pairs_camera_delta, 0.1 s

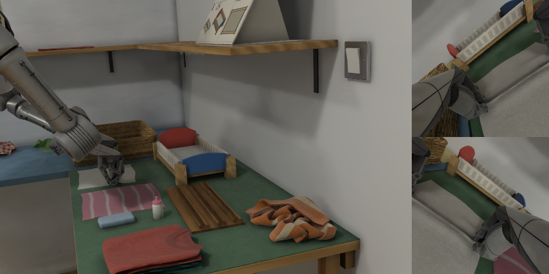R -338 155 1667, 6 97 23, 96 -13 27, 0, tips 16 36 134, 25 50 134, 5 50 134, -11 45 62. L -395 113 1862, 6 97 23, -96 12 -26, 0, tips 17 -39 135, 25 -52 135, 9 -52 136, -11 -43 66. Base. Camera 517, -7 -97 -22

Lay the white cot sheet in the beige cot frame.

R: position x=+1 y=-4 z=-1 rotation rx=+0.0 ry=+0.1 rz=-0.1 grip=+1 thumb thumb_x=+1 thumb_y=+16 thumb_z=-4 index index_x=-3 index_y=-7 index_z=-3 middle middle_x=+0 middle_y=-7 middle_z=-4 ring ring_x=+0 ring_y=+1 ring_z=-1 | L: position x=-1 y=-2 z=-1 rotation rx=-0.1 ry=+0.0 rz=+0.0 thumb thumb_x=+2 thumb_y=-21 thumb_z=-7 index index_x=-2 index_y=+6 index_z=-3 middle middle_x=-3 middle_y=+9 middle_z=-5 ring ring_x=+0 ring_y=-1 ring_z=-3 | base forward=+0 left=+0 turn_left=+0.0
